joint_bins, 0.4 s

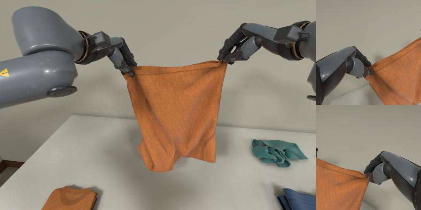R joints 45 129 -25 138 68 -19 87, 535 -213 1354, 52 39 -76, 83 -4 55, 0, tips 15 49 119, 24 53 124, 6 59 126, -13 50 121. L joints 85 79 -58 128 63 -50 79, 571 39 1316, 31 -45 -84, -89 17 -42, 0, tips 16 -40 124, 24 -53 125, 6 -51 125, -13 -48 121. Torso joints 698. Base. Head -4 33. Camera 139 -7 1474, 84 -6 -54, -7 -100 0

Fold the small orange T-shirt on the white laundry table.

127 121 132 134 110 93 165 0 128 128 128 128 128 128 128 128 128 128 128 128 142 114 122 121 111 105 121 0 128 128 128 128 128 128 128 128 128 128 128 128 128 128 128 128 128 128
